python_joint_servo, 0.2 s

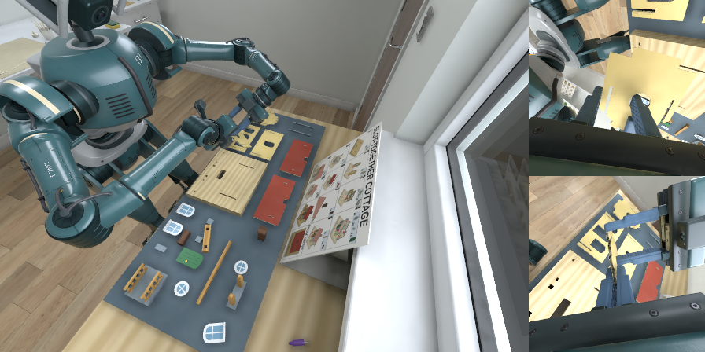R joints 78 32 -78 111 -86 48 -71, 407 69 170, 2 78 -63, 57 50 65, 3. L joints 82 43 -80 91 134 -94 -54, 385 116 166, -57 -51 -64, 82 -38 -43, 43. Torso joints 295. Base. Camera 707 -468 679, -20 62 -76, 93 37 5
right.servo_j([1.367, 0.564, -1.369, 1.940, -1.498, 0.842, -1.235])
right.gripper.move(0.003)
left.servo_j([1.428, 0.759, -1.401, 1.594, 2.346, -1.636, -0.937])
left.gripper.move(0.043)
torso.move(0.295)
base.move(0.000, 0.000, 0.000)

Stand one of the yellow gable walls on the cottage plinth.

right.servo_j([1.366, 0.565, -1.369, 1.941, -1.501, 0.838, -1.234])
right.gripper.move(0.000)
left.servo_j([1.424, 0.762, -1.398, 1.595, 2.348, -1.633, -0.944])
left.gripper.move(0.057)
